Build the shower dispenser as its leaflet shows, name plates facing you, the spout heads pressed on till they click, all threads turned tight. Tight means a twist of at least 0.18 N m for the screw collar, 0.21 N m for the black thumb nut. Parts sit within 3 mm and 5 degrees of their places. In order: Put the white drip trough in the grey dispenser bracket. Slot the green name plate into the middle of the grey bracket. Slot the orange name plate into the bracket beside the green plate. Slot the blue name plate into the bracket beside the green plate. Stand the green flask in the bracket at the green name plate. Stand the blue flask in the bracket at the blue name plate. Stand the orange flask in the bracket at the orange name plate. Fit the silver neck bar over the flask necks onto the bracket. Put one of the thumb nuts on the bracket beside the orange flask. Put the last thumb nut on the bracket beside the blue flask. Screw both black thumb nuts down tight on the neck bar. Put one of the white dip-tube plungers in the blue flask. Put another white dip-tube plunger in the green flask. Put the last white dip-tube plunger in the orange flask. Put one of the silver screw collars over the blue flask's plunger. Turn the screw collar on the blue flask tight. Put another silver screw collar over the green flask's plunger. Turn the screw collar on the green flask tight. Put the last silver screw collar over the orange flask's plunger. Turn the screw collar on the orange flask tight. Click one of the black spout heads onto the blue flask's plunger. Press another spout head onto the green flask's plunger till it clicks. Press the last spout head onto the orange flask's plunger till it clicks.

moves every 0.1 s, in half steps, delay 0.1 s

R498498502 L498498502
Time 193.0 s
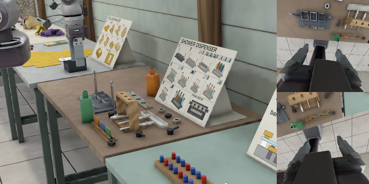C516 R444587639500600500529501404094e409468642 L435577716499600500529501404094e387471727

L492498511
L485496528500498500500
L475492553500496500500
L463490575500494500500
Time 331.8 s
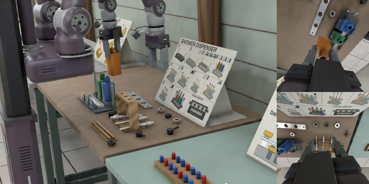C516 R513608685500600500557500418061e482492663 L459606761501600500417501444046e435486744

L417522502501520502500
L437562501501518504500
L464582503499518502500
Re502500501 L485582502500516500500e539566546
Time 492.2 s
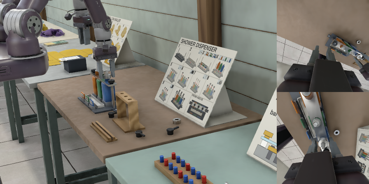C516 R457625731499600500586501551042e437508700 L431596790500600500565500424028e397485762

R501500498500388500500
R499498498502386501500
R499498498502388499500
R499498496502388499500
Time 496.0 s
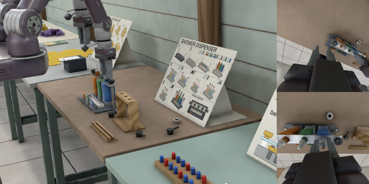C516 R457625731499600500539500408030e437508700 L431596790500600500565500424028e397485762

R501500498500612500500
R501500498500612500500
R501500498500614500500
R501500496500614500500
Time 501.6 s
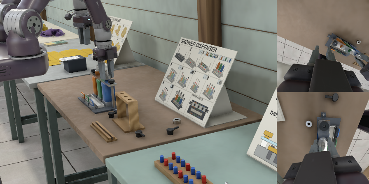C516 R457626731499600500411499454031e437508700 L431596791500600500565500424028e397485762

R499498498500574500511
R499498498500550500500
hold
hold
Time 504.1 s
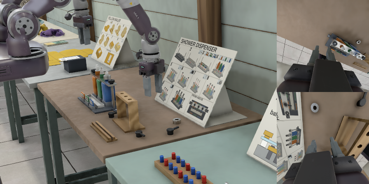C516 R508633680498600501427499431048e467519668 L431596790500600500565500424028e397485762

R573528423498482499500
R564540435499482498500
R549554449499484498500
R527552470499490498500
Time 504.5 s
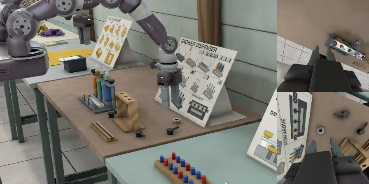C516 R524643665498600500438499421048e476536656 L431596790500600500565500424028e397485762

R509538488
R501520496
R498506499501500498500
hold
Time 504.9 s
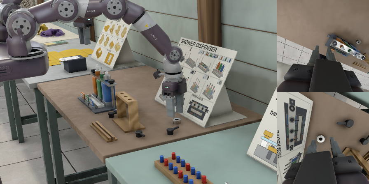C516 R526648663499600500440499420048e477541655 L431596790500600500565500424028e397485762

hold
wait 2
R499498502
hold
R498498501
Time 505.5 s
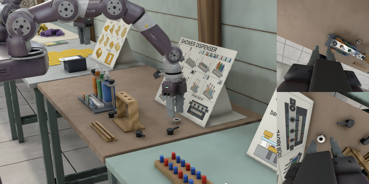C516 R526648663499600500440500420048e477541656 L431596790500600500565500424028e397485762

hold
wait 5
R500506506500498500500
R503516511
R502528509
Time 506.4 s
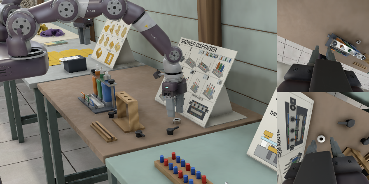C516 R526649665499600500440500420048e477544656 L431596790500600500565500424028e397485762

R501534502
R500530500
R498520499
hold
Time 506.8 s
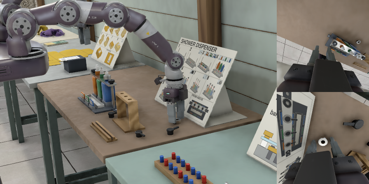C516 R527656665499600500440499420048e478550657 L431596790500600500565500424028e397485762

R498500499
hold
R498498499499500498460
R498498499499500498460
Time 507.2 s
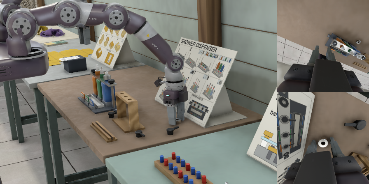C516 R526657665499600500440499420048e478550657 L431596790500600500565500424028e397485762

R498498499500500500460
hold
hold
hold
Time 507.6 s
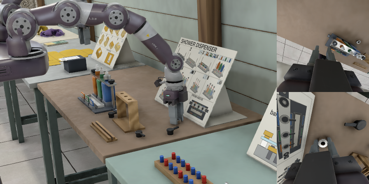C516 R526657665499600500440499420031e478550657 L431596790500600500565500424028e397485762

R490484508500494500500
R480468521500488500500
R462458541500480500500
R447454558500470500500
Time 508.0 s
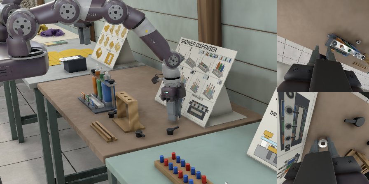C516 R524653668500600500445500416031e477546658 L431596790500600500565500424028e397485762

R438452568499464502500e483428547 Le502502501
R434452573501462502500e478432550
R432452573501462502500
R435450571501460502500
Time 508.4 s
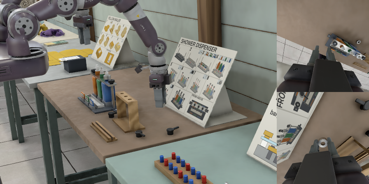C516 R509642684501600500472500404031e471527670 L431596790500600500565500424028e397485762

R433450571499460502500
R434452573499462502500
R434452573501462502500
R435450571501462502500
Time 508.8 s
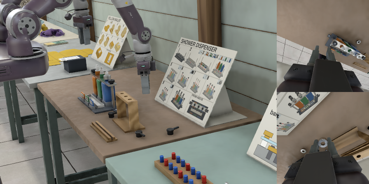C516 R495631700500600500500500400031e461515680 L431596790500600500565500424028e397485762

R435450571499462502500
R434450573499460502500
R435452571501460502500
R435450571501462502500
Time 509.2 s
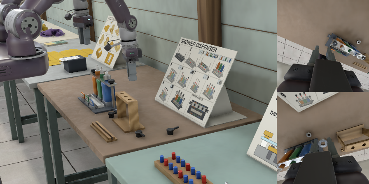C516 R482621715500600500529500404031e450507688 L431596790500600500565500424028e397485762

R435450571501462502500
R435450571500462500500
R435452571500462500500
R435452569501462502500
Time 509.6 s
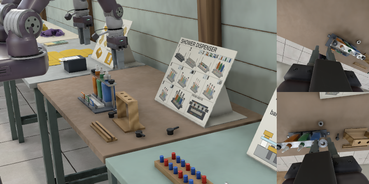C516 R468611730501600499554499416031e439501694 L431596790500600500565500424028e397485762

R435452571501460502500
R437458570501460502500
R444490561500464500500
R453524551500468500500
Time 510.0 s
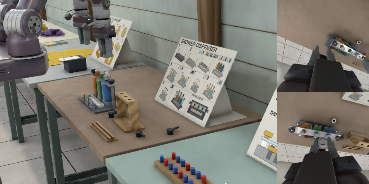C516 R455604744500600499575500434031e430500699 L431596790500600500565500424028e397485762

R473538530502474501500
R491532510502476501500
R498518499502450501500
R499506498502418501500
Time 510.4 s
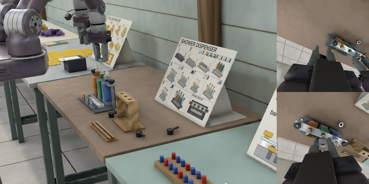C516 R452611748500600500590500457031e429504703 L431596791500600500565500424028e397485762

R499500498500404500500
R499498498498400499500
R499498498498400499500
R499498498500398500500
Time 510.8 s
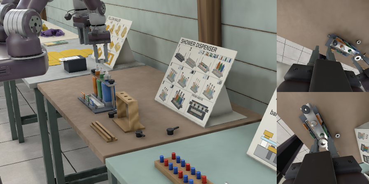C516 R451611748499600499596501528031e429505703 L431596791500600500565500424028e397485762

R499498498500400500500
R499498496500400500500
R499498498500398500500
R501498498502398501500
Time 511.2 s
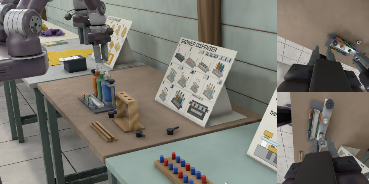C516 R451611748499600499551501586031e429505703 L431596790500600500565500424028e397485762

R499498498500400500500
R499498498501400498500
R499498498501398498500
R499498496500398500500
